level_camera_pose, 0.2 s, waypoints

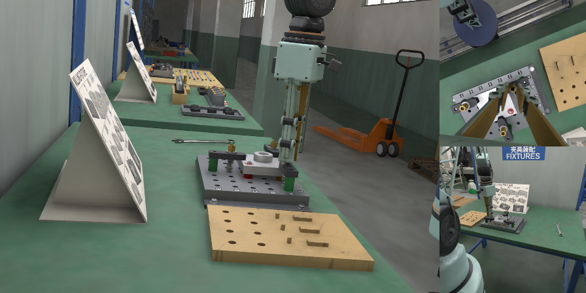R 184 248 1150, 0 100 0, -41 0 -91, 24. Camera 351, 2 22 98, 99 -10 0
R546562537500600500459500409024

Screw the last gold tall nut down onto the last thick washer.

R546562537500600499458500409014
